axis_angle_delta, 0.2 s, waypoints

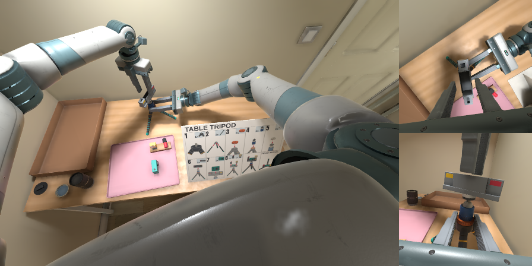R 713 -8 938, 30 94 -13, 95 -31 0, 40. L 714 -7 1053, 0 0 -100, -66 -75 0, 48. Base. Camera 118 -28 1611, 44 -19 -87, -40 -92 0

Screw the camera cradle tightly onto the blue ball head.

right position: 0.0 0.0 0.0; rotation: -0.95 -0.25 0.19 0.3; gripper: 3.1
left position: 0.0 0.0 -2.2
base: 0.0 0.0 0.0
